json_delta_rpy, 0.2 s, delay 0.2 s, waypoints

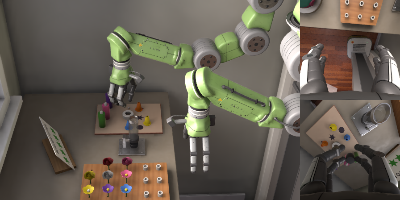R 554 -176 149, 0 0 -100, 59 81 0, 22, tips 18 -19 146, 18 19 147, -18 20 147, -18 -20 147. L 346 176 207, 0 0 -100, 0 -100 0, 126, tips 18 74 147, 18 -74 147, -18 -74 147, -18 74 147. Base. Camera 573 1171 1168, -7 -79 -60, -100 8 0

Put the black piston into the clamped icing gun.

{"right": {"position": {"x": -33.1, "y": 83.1, "z": 40.0}, "rotation": {"roll": 0.0, "pitch": 0.5, "yaw": 0.4}, "grip": 0.18, "thumb": {"thumb_x": 0.0, "thumb_y": -0.2, "thumb_z": 0.0}, "index": {"index_x": 0.0, "index_y": 0.4, "index_z": 0.1}, "middle": {"middle_x": 0.0, "middle_y": -1.6, "middle_z": -0.3}, "ring": {"ring_x": 0.0, "ring_y": 3.0, "ring_z": -1.0}}, "left": {"position": {"x": -0.7, "y": -0.2, "z": -0.5}, "rotation": {"roll": 0.0, "pitch": -0.1, "yaw": 0.0}}, "base": {"forward": -0.7, "left": 0.1, "turn_left": 0.0}}
